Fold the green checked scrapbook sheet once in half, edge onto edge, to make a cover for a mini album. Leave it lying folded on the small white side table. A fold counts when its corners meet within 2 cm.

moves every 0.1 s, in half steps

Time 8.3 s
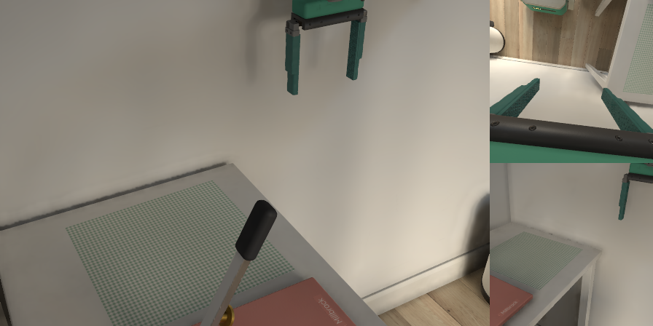C534 R539625506500600500411500455128e625564549

hold
R491504486
R475508467
R457516446
R444522429
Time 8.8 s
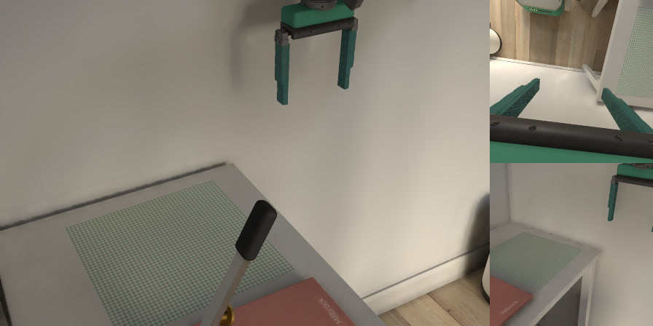C534 R532628497500600500411500455128e618566546

R437526421500498500500e412510464
R437528416e413508459
R436528419e415512454
R436530419e418516451
R437532421e422516445
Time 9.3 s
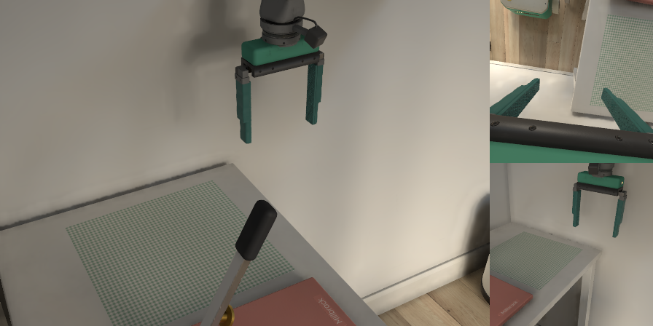C534 R514636475501600500411501454128e593569535

R439532420e426516442
R439534420e429516439
R437536421499498503500e432516436
R437536421
R439536420
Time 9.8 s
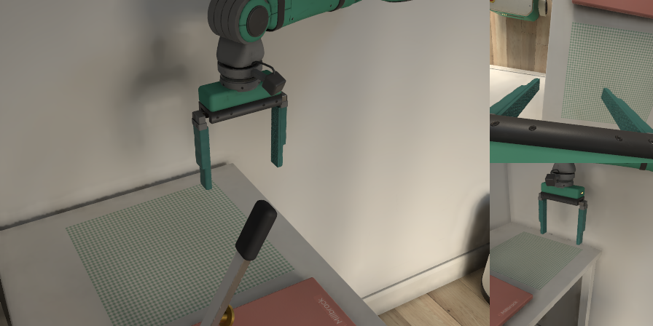C534 R497645454501600500412501453128e573573518

R440538422501498502500
R440540422e443512421
R446536433e453506430
R458526449
R477516472
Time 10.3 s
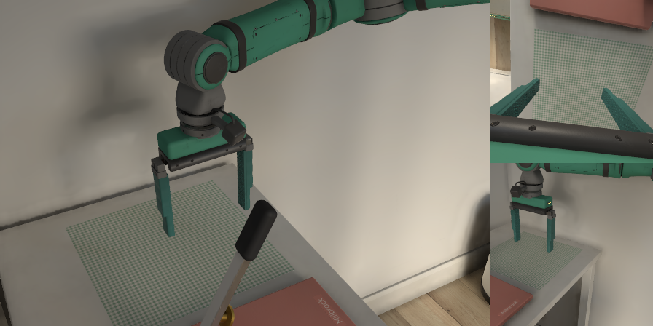C534 R483654437501600500412501452128e559577498

R491506488
hold
hold
R497502503
R486514514
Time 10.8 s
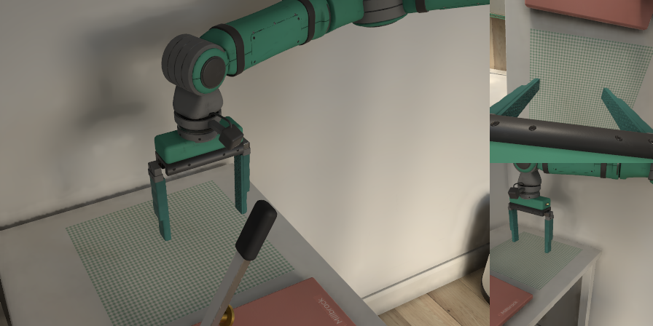C534 R482655437500600500412500452128e558577497

R475528526
R471542532
R471548532
R479550525e500516489
R487546516e501514491
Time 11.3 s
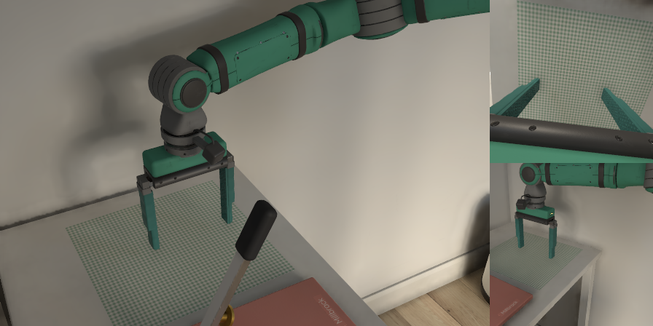C534 R476667444500600500412500452128e558582494

R494534507
R498524501
R499518498
R499514498
R500508500
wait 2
R501514502
R500522500
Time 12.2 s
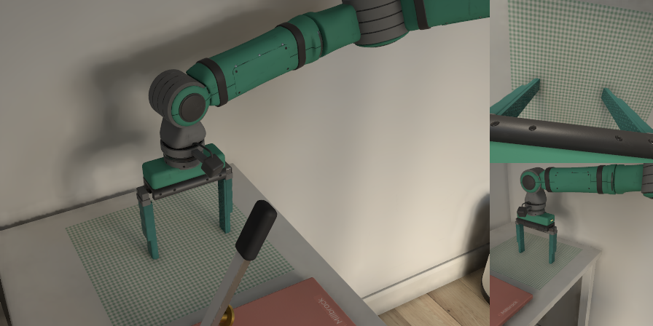C534 R475672445500600500412500452128e558585492

hold
R501522502500500500490
R501524502500500500490
R502526499500500500490
R502524499500500500490
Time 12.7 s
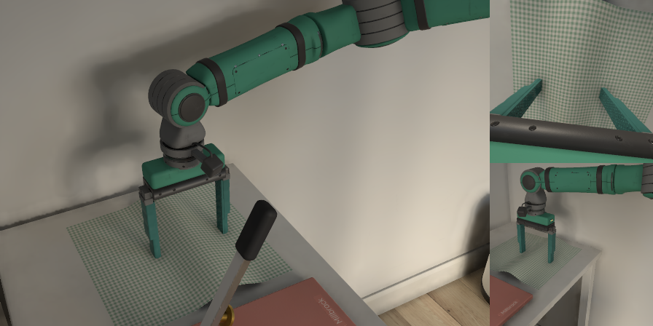C534 R475672445500600500412500452113e558585492

R503520501500500500490
R503510501500500500490
R503498501500500500490
R503494501500500500490
hold
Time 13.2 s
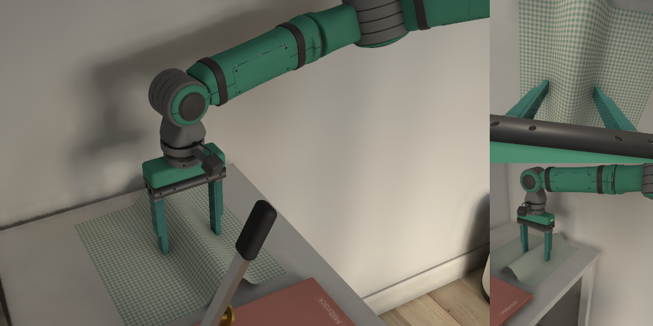C534 R475671445500600500412500452090e558585492

R500500500500500500505
R500502500500500500538
R500502500
hold
R500500500
R500498500
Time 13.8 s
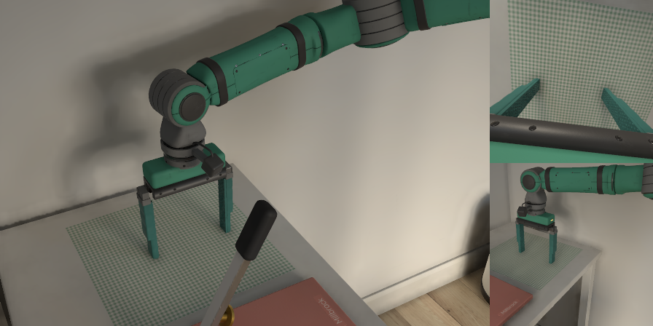C534 R475672445500600500412500452128e558585492

R500486500e498488507
R497474499e496482508
R486474492e491482493
R475482484
R470490481
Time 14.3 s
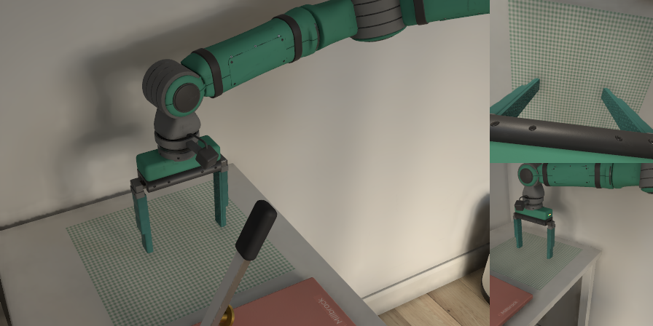C534 R472667443500600500412500452128e556581490

R471500485
R482502492
hold
hold
hold
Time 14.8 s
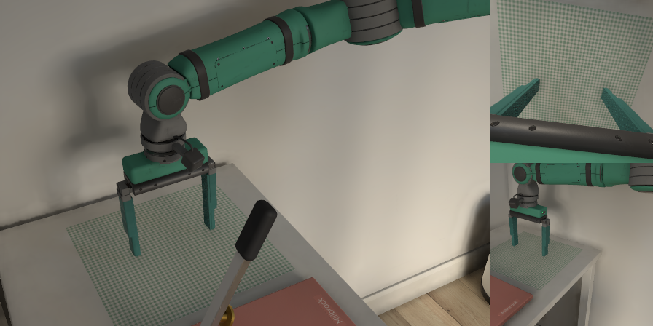C534 R468667441500600500412500452128e553581485

R526510514
R548520527
R538524522e527516544
R515524505e509508514
R503526501
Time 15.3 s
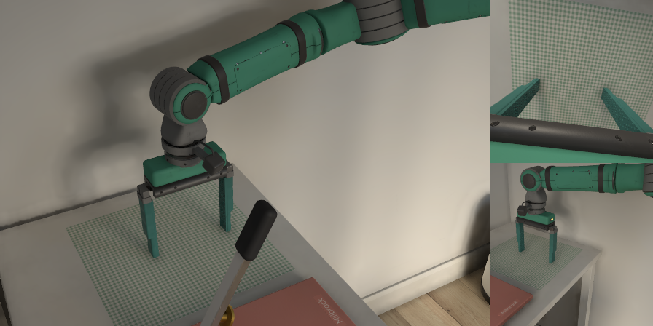C534 R475672445500600500412500452128e558584493

R500528500500500500500
R500528500
R500530500500500500497
hold
hold
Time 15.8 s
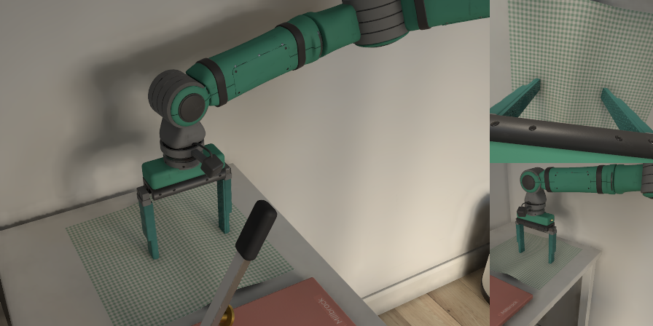C534 R475672444500600500412500452125e558584492

R503530501500500500497
hold
hold
R503530501500500500497
hold
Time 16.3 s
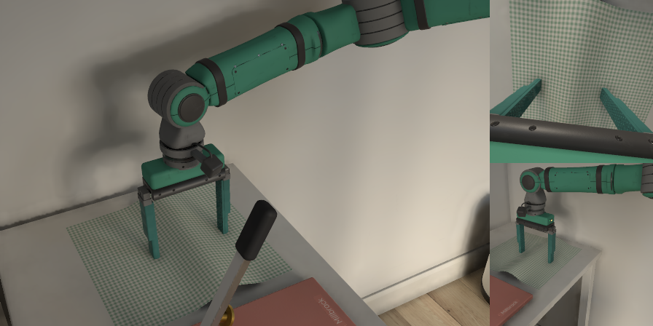C534 R475672444500600500412500452121e558584492

R504530501500500500495
hold
R504530501498500501494
hold
R503530501501500502492
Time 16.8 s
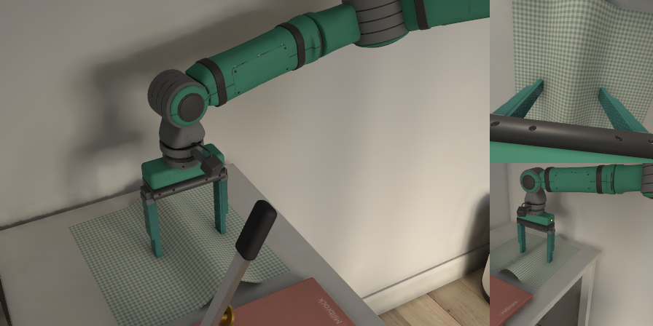C534 R475672445500600500412500452112e558584492

hold
hold
hold
R503530501498500501490
R503530501498500501490
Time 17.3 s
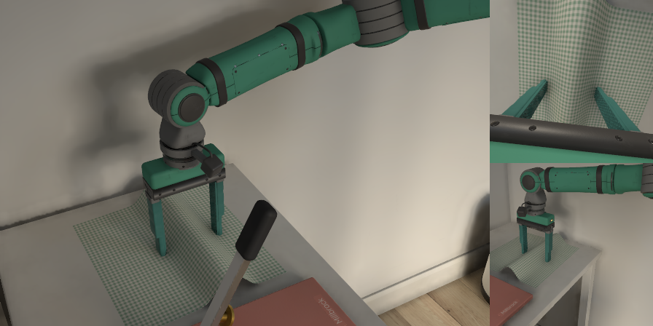C534 R475672445500600500412500452096e558585492

R503530501501500502492
hold
hold
hold
R503528501498500501490
